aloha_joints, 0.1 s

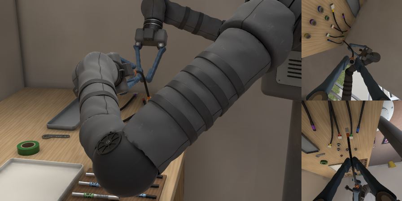R joints 58 23 -45 79 -135 122 71, 559 -59 947, -22 54 -81, -92 -39 -1, 6. L joints 24 53 -34 119 115 -43 75, 496 88 1002, 33 -91 -24, 40 -10 91, 20. Camera -199 946 1295, 56 -76 -32, -81 -59 -1
[0.411, 0.926, -0.586, 2.073, 2.010, -0.743, 1.301, 0.16, 1.006, 0.403, -0.777, 1.382, -2.350, 2.127, 1.235, 0.05]

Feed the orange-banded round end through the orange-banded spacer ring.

[0.410, 0.926, -0.585, 2.073, 2.011, -0.743, 1.300, 0.00, 1.004, 0.389, -0.777, 1.399, -2.356, 2.126, 1.263, 0.00]
